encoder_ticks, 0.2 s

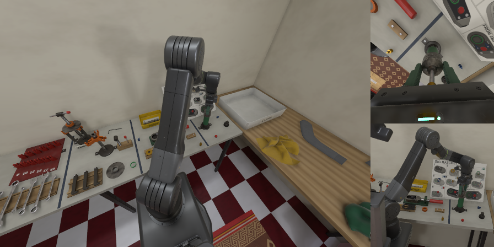R joints 40 45 70 0 65 85, 473 -415 167, -1 1 -100, 82 -57 -1, 48. Torso joints 474. Camera -77 -31 719, 64 -25 -72, -36 -93 0
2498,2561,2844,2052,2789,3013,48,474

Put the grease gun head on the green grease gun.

2499,2555,2854,2054,2774,3329,36,474
